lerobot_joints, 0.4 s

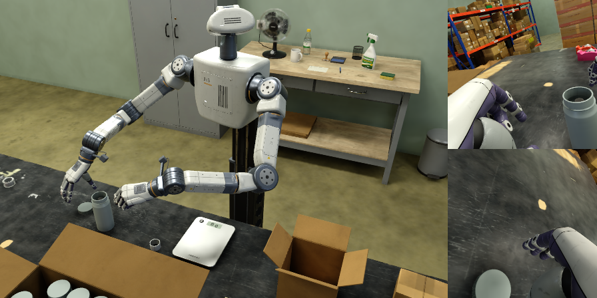R joints 36 40 -37 87 -151 67 -143, 640 -308 1035, 0 0 -100, 99 -14 0, 96, tips 15 -12 123, 21 106 124, 4 106 125, -13 107 122, -28 104 102. L joints 44 21 -44 84 63 -41 3, 650 -13 1137, 10 -54 -83, -78 48 -41, 20, tips 15 -22 125, 15 -71 126, 7 -43 74, -10 -40 66, -22 -39 59. Torso joints 911. Base. Camera 1301 930 2036, -67 -52 -53, -60 80 -1
{"right_j1.pos": 35.9, "right_j2.pos": 39.8, "right_j3.pos": -37.0, "right_j4.pos": 87.3, "right_j5.pos": -150.6, "right_j6.pos": 66.7, "right_j7.pos": -143.1, "right_grip.pos": 100, "right_thumb_x.pos": 15.0, "right_thumb_y.pos": -12.0, "right_thumb_z.pos": 123.1, "right_index_x.pos": 21.1, "right_index_y.pos": 105.7, "right_index_z.pos": 124.2, "right_middle_x.pos": 4.0, "right_middle_y.pos": 106.3, "right_middle_z.pos": 125.3, "right_ring_x.pos": -12.5, "right_ring_y.pos": 106.7, "right_ring_z.pos": 121.6, "right_little_x.pos": -28.1, "right_little_y.pos": 104.4, "right_little_z.pos": 102.2, "left_j1.pos": 43.6, "left_j2.pos": 21.2, "left_j3.pos": -43.5, "left_j4.pos": 83.6, "left_j5.pos": 63.4, "left_j6.pos": -41.5, "left_j7.pos": 2.7, "left_grip.pos": 20, "left_thumb_x.pos": 15.3, "left_thumb_y.pos": -22.5, "left_thumb_z.pos": 124.5, "left_index_x.pos": 15.0, "left_index_y.pos": -71.3, "left_index_z.pos": 125.7, "left_middle_x.pos": 6.7, "left_middle_y.pos": -43.1, "left_middle_z.pos": 73.8, "left_ring_x.pos": -9.7, "left_ring_y.pos": -40.4, "left_ring_z.pos": 65.7, "left_little_x.pos": -21.7, "left_little_y.pos": -38.6, "left_little_z.pos": 59.2, "t1.pos": 910.9, "forward.pos": 0.0, "left.pos": 0.0, "turn_left.pos": 0.0}

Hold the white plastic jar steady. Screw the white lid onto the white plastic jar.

{"right_j1.pos": 35.8, "right_j2.pos": 39.7, "right_j3.pos": -37.0, "right_j4.pos": 87.3, "right_j5.pos": -150.7, "right_j6.pos": 66.6, "right_j7.pos": -143.1, "right_grip.pos": 100, "right_thumb_x.pos": 14.9, "right_thumb_y.pos": -12.0, "right_thumb_z.pos": 123.1, "right_index_x.pos": 21.1, "right_index_y.pos": 105.6, "right_index_z.pos": 124.3, "right_middle_x.pos": 3.9, "right_middle_y.pos": 106.3, "right_middle_z.pos": 125.3, "right_ring_x.pos": -12.6, "right_ring_y.pos": 106.7, "right_ring_z.pos": 121.6, "right_little_x.pos": -28.2, "right_little_y.pos": 104.3, "right_little_z.pos": 102.2, "left_j1.pos": 36.8, "left_j2.pos": 16.3, "left_j3.pos": -38.5, "left_j4.pos": 78.4, "left_j5.pos": 65.1, "left_j6.pos": -36.5, "left_j7.pos": 15.4, "left_grip.pos": 21, "left_thumb_x.pos": 15.2, "left_thumb_y.pos": -22.6, "left_thumb_z.pos": 124.5, "left_index_x.pos": 15.6, "left_index_y.pos": -70.8, "left_index_z.pos": 125.7, "left_middle_x.pos": 6.7, "left_middle_y.pos": -43.3, "left_middle_z.pos": 73.1, "left_ring_x.pos": -9.7, "left_ring_y.pos": -40.6, "left_ring_z.pos": 65.7, "left_little_x.pos": -21.5, "left_little_y.pos": -38.6, "left_little_z.pos": 59.2, "t1.pos": 910.9, "forward.pos": 0.0, "left.pos": 0.0, "turn_left.pos": 0.0}
